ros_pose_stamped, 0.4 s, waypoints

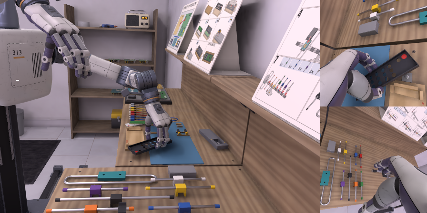R 543 -265 1115, 0 0 -100, 100 0 0, 96, tips 15 -12 123, 21 106 124, 4 106 125, -13 107 122, -28 104 102. L 626 73 820, -13 6 -99, -89 44 14, 43, tips 15 -18 124, 24 -76 125, 6 -76 125, -10 -41 57, -21 -40 52. Base. Camera 960 -731 1210, -35 89 -28, 92 38 5
right_pose: {position: {x: 0.5427, y: -0.2654, z: 1.1148}, orientation: {x: -0.707, y: -0.707, z: 0.000, w: 0.000}}
right_gripper: {position: 0.0960}
right_thumb: {thumb_x: 0.0149, thumb_y: -0.0120, thumb_z: 0.1231}
right_index: {index_x: 0.0211, index_y: 0.1056, index_z: 0.1242}
right_middle: {middle_x: 0.0039, middle_y: 0.1063, middle_z: 0.1253}
right_ring: {ring_x: -0.0125, ring_y: 0.1067, ring_z: 0.1216}
right_little: {little_x: -0.0281, little_y: 0.1044, little_z: 0.1022}
left_pose: {position: {x: 0.6264, y: 0.0725, z: 0.8198}, orientation: {x: 0.527, y: -0.847, z: -0.061, w: 0.039}}
left_gripper: {position: 0.0433}
left_thumb: {thumb_x: 0.0151, thumb_y: -0.0177, thumb_z: 0.1241}
left_index: {index_x: 0.0237, index_y: -0.0761, index_z: 0.1250}
left_middle: {middle_x: 0.0060, middle_y: -0.0759, middle_z: 0.1251}
left_ring: {ring_x: -0.0095, ring_y: -0.0411, ring_z: 0.0571}
left_little: {little_x: -0.0212, little_y: -0.0404, little_z: 0.0521}
base: {forward: 0.0000, left: 0.0000, turn_left: 0.000}

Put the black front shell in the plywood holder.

right_pose: {position: {x: 0.5423, y: -0.2655, z: 1.1146}, orientation: {x: -0.707, y: -0.707, z: 0.000, w: 0.000}}
left_pose: {position: {x: 0.5704, y: 0.1037, z: 0.8598}, orientation: {x: 0.713, y: -0.700, z: -0.036, w: 0.021}}
left_gripper: {position: 0.0290}
left_thumb: {thumb_x: 0.0162, thumb_y: -0.0308, thumb_z: 0.1222}
left_index: {index_x: 0.0226, index_y: -0.0685, index_z: 0.1240}
left_middle: {middle_x: 0.0065, middle_y: -0.0684, middle_z: 0.1235}
left_ring: {ring_x: -0.0102, ring_y: -0.0437, ring_z: 0.0555}
left_little: {little_x: -0.0213, little_y: -0.0412, little_z: 0.0512}
base: {forward: -0.0002, left: 0.0002, turn_left: -0.001}
